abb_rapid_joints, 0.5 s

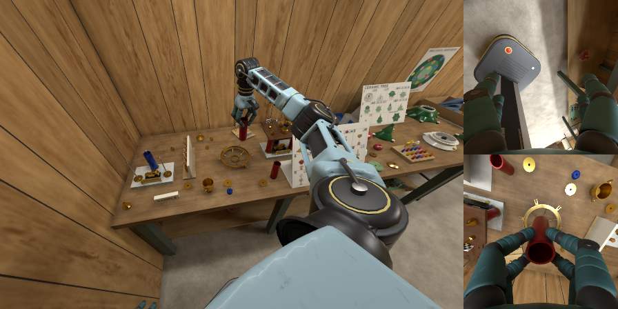R joints 75 60 -55 62 -107 105 103, 523 -499 1066, 0 0 -100, 26 97 0, 13, tips 19 -15 129, 19 14 130, -19 15 130, -19 -16 130. L joints -42 12 0 132 -150 81 -40, 239 171 793, 11 -37 -92, 67 -65 35, 112, tips 19 66 131, 19 -66 131, -19 -66 131, -19 66 131. Torso joints 756. Base. Head -42 45. Camera 111 -56 1459, 53 -47 -71, -67 -74 0
T_ROB_R: MoveAbsJ [74.6,59.6,-55.4,62.2,-107.4,104.5,102.9], vmax, fine, tool0;
T_ROB_R: g_MoveTo 13.0;
T_ROB_R: Set_thumb [19.2,-14.7,129.4];
T_ROB_R: Set_index [18.6,14.4,129.9];
T_ROB_R: Set_middle [-18.6,14.9,130.0];
T_ROB_R: Set_ring [-18.6,-15.5,130.1];
T_ROB_L: MoveAbsJ [-41.7,11.7,0.0,132.2,-150.2,80.7,-40.1], vmax, fine, tool0;
T_ROB_L: g_MoveTo 111.7;
T_ROB_L: Set_thumb [18.6,66.1,131.1];
T_ROB_L: Set_index [18.6,-66.1,131.0];
T_ROB_L: Set_middle [-18.6,-66.1,131.0];
T_ROB_L: Set_ring [-18.6,66.1,131.0];
Set_torso [755.6];
Set_base [0.0,0.0,0.0];
Set_head [-41.9,44.9];

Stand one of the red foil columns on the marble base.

T_ROB_R: MoveAbsJ [74.7,59.4,-55.5,61.9,-107.5,104.5,102.9], vmax, fine, tool0;
T_ROB_R: g_MoveTo 0.4;
T_ROB_R: Set_thumb [18.9,-5.7,125.7];
T_ROB_R: Set_index [18.6,-1.5,122.9];
T_ROB_R: Set_middle [-18.6,-0.2,123.6];
T_ROB_R: Set_ring [-18.6,0.7,123.1];
T_ROB_L: MoveAbsJ [-41.6,11.7,0.0,132.1,-150.1,80.8,-40.0], vmax, fine, tool0;
Set_base [22.5,-10.0,10.8];
